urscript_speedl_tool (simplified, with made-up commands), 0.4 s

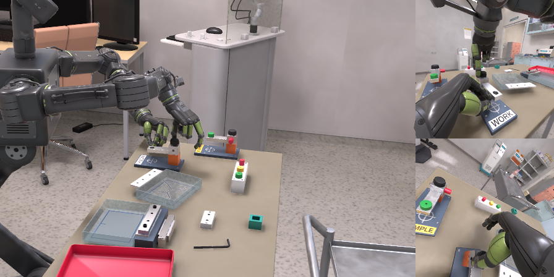R -35 664 1647, 0 100 0, 87 0 -49, 75, tips 16 -1 124, 24 88 126, 6 88 126, -10 40 66, -22 39 60. L -147 709 1694, 1 64 -77, -87 38 30, 0, tips 15 -41 124, 24 -50 125, 6 -50 125, -10 -41 60, -21 -40 55. Base. Camera 759, 2 37 93, 100 -5 0

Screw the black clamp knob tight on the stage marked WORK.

right: speedl(in_tool([-0.029, 0.039, 0.001, 0.01, 0.00, -0.26]), a=5)
right: rq_move(91)
right: set_thumb([-0.001, 0.012, 0.000])
right: set_index([0.000, 0.000, 0.000])
right: set_middle([0.000, 0.000, 0.000])
right: set_ring([0.000, 0.000, 0.000])
right: set_little([0.000, 0.000, 0.000])
left: speedl(in_tool([-0.001, -0.001, 0.001, 0.00, 0.00, 0.00]), a=5)
left: rq_move(254)
left: set_thumb([0.000, 0.000, 0.000])
left: set_index([0.000, 0.000, 0.000])
left: set_middle([0.000, 0.000, 0.000])
left: set_ring([0.000, 0.000, 0.000])
left: set_little([0.000, 0.000, 0.000])
set_base([0.000, 0.000, 0.000])
